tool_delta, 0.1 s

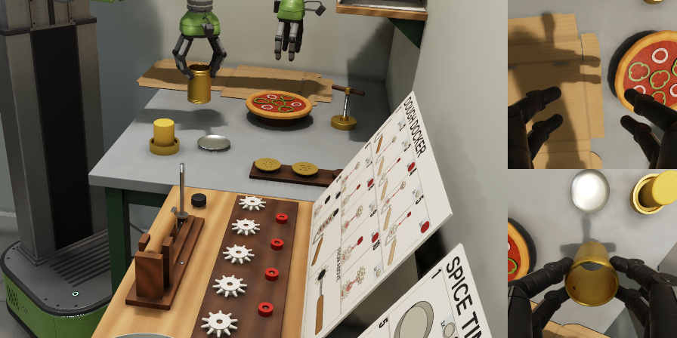R -108 456 1370, 1 100 0, -93 1 -37, 39, tips 19 -28 146, 18 27 146, -18 28 146, -18 -29 146. L 123 456 1589, 0 100 0, -25 0 -97, 71, tips 18 44 146, 18 -44 147, -18 -44 147, -18 43 147. Base. Camera 605, 3 46 89, 100 -6 0

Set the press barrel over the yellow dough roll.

R539552477499499444485t499515496i500479493m500477492r500525492 L500500500500500500501i500500500m500500500r500500500 B500500500
